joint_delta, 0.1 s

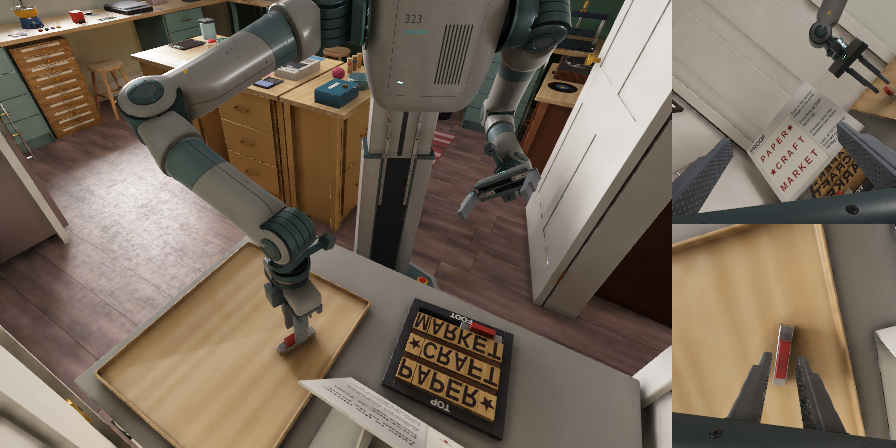R joints 71 48 -94 101 -107 74 -69, 573 -292 899, 0 0 -100, 82 57 0, 30. L joints -42 14 -4 137 111 -21 36, 360 128 1059, 83 -54 15, -32 -67 -67, 128. Torso joints 847. Base. Camera 968 -223 1530, -75 1 -66, 0 100 2

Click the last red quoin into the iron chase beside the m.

R499498497499495501498500 L500501500500499501501500 B500500500
